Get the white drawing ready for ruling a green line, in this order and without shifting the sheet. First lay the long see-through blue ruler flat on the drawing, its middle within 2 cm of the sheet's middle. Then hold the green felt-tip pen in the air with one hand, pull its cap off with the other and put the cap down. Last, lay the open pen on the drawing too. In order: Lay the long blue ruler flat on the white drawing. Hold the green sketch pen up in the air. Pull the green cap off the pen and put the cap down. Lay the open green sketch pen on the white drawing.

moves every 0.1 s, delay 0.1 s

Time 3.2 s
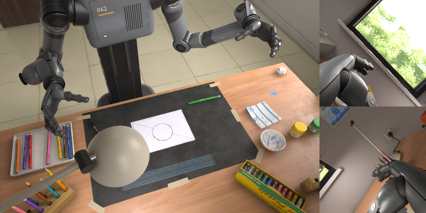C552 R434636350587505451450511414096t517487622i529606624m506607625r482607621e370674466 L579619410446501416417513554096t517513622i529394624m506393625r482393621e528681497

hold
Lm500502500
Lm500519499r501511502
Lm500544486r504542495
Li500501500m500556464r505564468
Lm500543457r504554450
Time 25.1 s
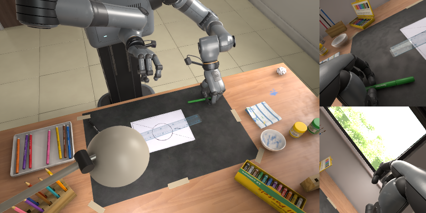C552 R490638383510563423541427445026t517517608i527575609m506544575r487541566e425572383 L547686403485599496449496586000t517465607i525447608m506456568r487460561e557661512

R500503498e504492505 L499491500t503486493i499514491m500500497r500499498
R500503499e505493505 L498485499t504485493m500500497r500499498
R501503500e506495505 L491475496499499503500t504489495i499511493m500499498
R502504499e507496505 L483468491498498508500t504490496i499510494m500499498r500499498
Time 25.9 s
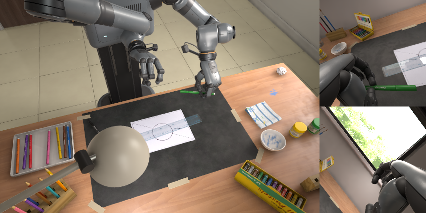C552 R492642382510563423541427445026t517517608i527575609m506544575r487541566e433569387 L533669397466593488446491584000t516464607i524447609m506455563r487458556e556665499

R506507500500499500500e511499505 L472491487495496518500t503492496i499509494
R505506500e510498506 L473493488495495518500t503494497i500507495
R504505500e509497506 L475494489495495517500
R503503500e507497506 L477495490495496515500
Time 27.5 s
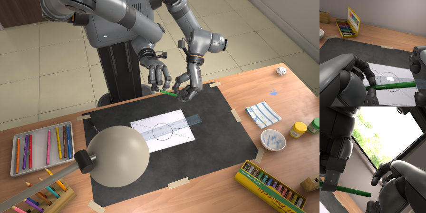C552 R499651383505559419535423446017t517523607i526569609m506544575r487541566e453571399 L514663388433570473444477580000t517464607i524447609m506455563r486457556e544675494

R505505501t500503500i499495500e508503506
Rt500504500i499495500
Rt500504500i499495500
Rt500504500i499495500
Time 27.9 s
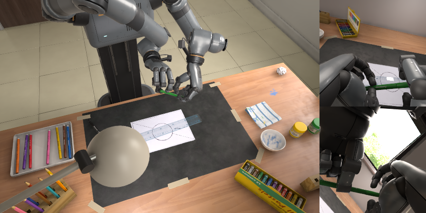C552 R500653384504558419535423446011t517526608i525563609m506544575r487541566e455572400 L514663388433570473444477580000t517464607i524447609m506455563r486457556e544674494

Rt500503500i499495500
Rt500503500i499495500
Rt500503500i499495500
Rt500503500i499495500
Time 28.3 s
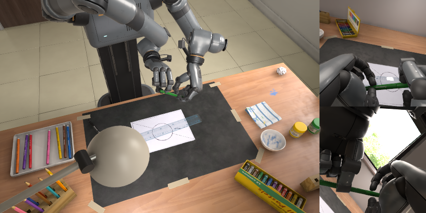C552 R500653384504559419535423446004t517530608i525557609m506544575r487541566e454572400 L514663388433570473444477580000t517465607i524447609m506455563r486457556e544674494

Rt500504500i499495500
Rt500504500i500496500
Rt500502500i500500499
Rt501505497i500495496m500500499r500500499
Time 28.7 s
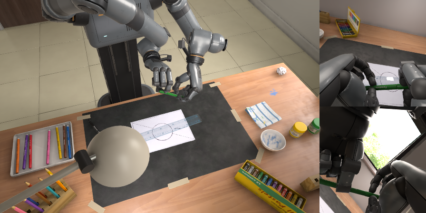C552 R500653384504559419535423446000t517533608i524553610m506544575r487541566e454572400 L514663388433570473444477580000t517465607i524447609m506455563r486457556e544674494

Rt502511494i499489492m500500497r500500497
Rt503515492i499485490
Rt502514493m500500497r500500497
Rt502512495i499488493m500500497r500500497e502499504
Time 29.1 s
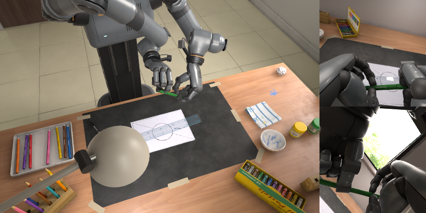C552 R500653384504559419535423446000t517534607i524552609m506544572r487541564e454572400 L514663388433570473444477580000t517465607i524447609m506455563r486457556e544674494

Rt501507497i499492496m500500497
Rm500500497r500500497e504495508
R499499500m500500497r500500497
R498499500m500500497e501496505 L501500500
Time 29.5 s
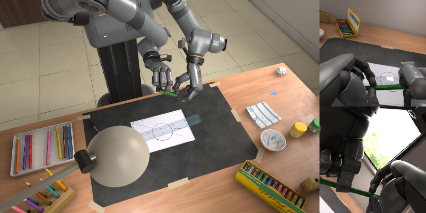C552 R500653384504558419535423446000t517534608i524552609m506544569r487541561e455570402 L514663388433570473444477580000t517465607i524447609m506455563r486457556e544674494

R497498500m500500497r500501497 L501501500
R496497499t502508496m500500497 L502501501t504492497i500508494
R494496499t502510495i499491493m500501498 L503502501t504490496i499510493
R493495498499500500500t502512494i499489492m500501498r500501499 L504503501t503489495i499511492
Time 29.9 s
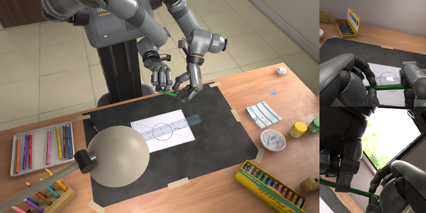C552 R500652383504559419535423446000t517533608i524552609m506544565r487542557e455569403 L514663388433569473444478580000t518465608i524447609m506455563r486457556e544675495

R492493498t502513493i499488491 L505504501t503487493i499512491
R490492497t502515492i499487491e494490502 L506504501t502485492i499514490
R490492498t502516491i499485489e494488505 L506504501t503484492i499515489
R491493498t502512494i499489492r500501500e496488507 L503502501
